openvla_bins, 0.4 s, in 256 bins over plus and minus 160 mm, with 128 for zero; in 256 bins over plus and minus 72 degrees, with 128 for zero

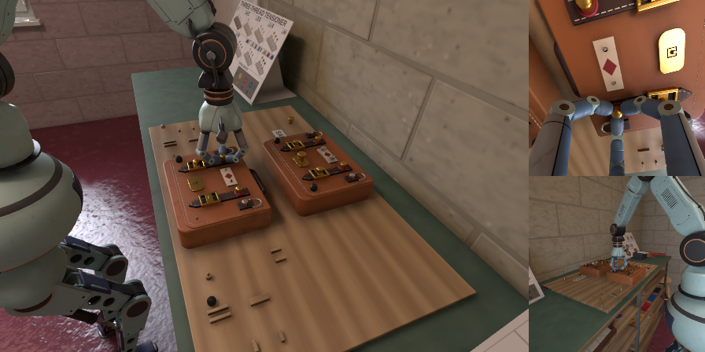R -95 -39 724, -3 78 63, -93 -25 27, 12, tips 0 -15 134, 13 7 134, -11 7 134. Base. Camera 503, 3 -78 -63

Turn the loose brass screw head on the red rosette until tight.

128 128 128 126 177 167 0 128 133 125 122 124 123 131 126 123 128 128 128
